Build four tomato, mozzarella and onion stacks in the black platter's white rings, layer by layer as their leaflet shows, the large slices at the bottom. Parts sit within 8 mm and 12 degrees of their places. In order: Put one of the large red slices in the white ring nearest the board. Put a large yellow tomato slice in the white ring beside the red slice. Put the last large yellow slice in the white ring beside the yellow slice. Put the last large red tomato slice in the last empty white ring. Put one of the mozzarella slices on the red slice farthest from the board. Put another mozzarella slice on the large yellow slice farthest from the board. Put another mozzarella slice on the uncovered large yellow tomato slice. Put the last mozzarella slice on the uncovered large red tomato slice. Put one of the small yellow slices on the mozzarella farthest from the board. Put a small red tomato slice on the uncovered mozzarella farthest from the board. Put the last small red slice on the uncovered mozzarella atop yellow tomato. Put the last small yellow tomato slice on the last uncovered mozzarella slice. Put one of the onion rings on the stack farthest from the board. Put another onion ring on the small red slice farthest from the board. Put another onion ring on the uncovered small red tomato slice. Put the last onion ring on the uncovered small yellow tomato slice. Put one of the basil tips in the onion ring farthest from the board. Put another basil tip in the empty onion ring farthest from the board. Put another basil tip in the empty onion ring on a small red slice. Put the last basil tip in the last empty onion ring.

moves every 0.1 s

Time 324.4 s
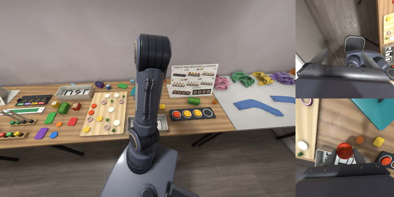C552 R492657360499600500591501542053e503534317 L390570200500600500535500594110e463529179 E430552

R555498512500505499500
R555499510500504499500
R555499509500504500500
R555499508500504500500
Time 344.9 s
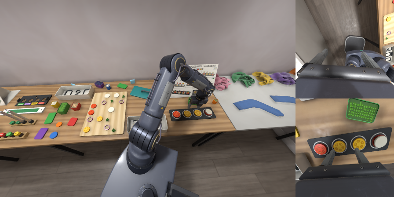C552 R588666357500600501600500501066e526561346 L390570200500600500535500594110e463529179 E430552

R443495499
R443495500
R443496500
R444497500
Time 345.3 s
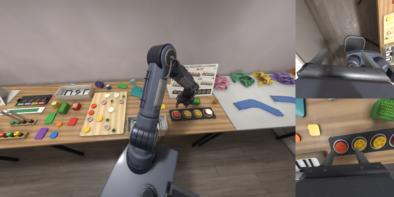C552 R564664357501600500600499501066e512549340 L390570200500600500535500594110e463529179 E430552

R443497500
R444497500
R443498500
R443499500
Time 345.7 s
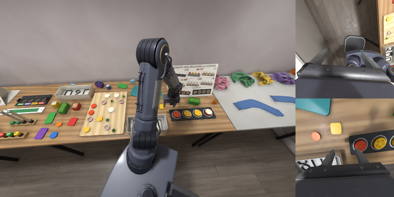C552 R539663358500600500600500501066e504540330 L390570200500600500535500594110e463529179 E430552

R444499501
R444499501
R444499501
R443500501
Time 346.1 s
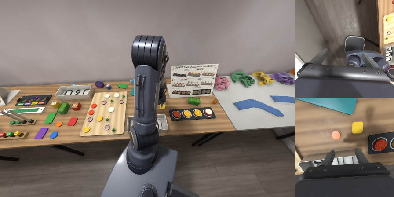C552 R518663359500600500600500501066e501536323 L390570200500600500535500594110e463529179 E430552

R443500501
R443500501
R445501502
R444502502
